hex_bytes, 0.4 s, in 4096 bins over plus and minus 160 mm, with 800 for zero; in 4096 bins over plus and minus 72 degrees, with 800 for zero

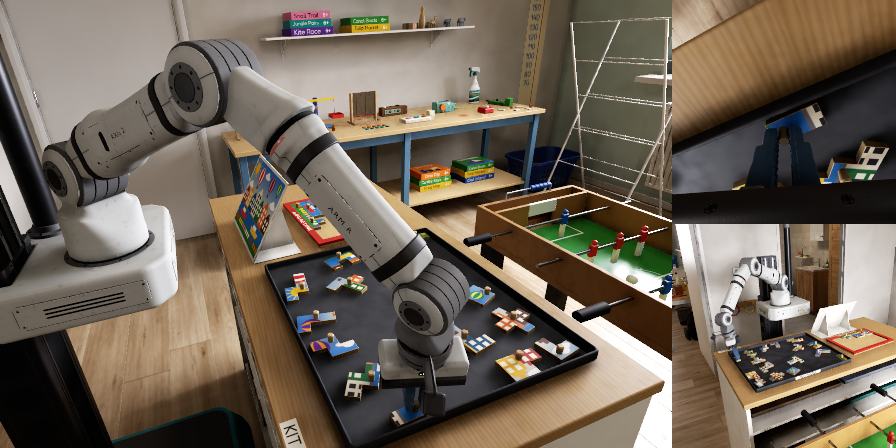R 93 504 447, -1 98 21, -100 -1 -2, 10. Base. Camera 536, -2 42 91, 100 5 0

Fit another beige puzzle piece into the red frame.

7D1800726800800800FF3800800800
